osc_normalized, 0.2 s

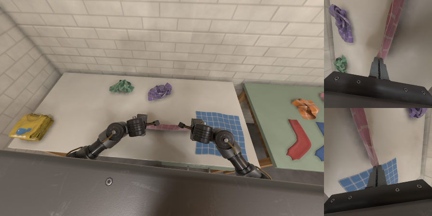R 429 -145 929, 51 0 -86, 86 1 51, 2. L 427 143 929, 50 1 -86, -86 0 -50, 2. Base. Head 6 57. Camera 119 7 1598, 54 5 -84, 10 -99 0

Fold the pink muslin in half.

[-0.096, 0.007, -0.067, 0.006, -0.045, 0.007, 1.00, -0.096, -0.005, -0.071, -0.004, -0.048, 0.006, 1.00, 0.000, 0.000, 0.000, 0.000, 0.000]
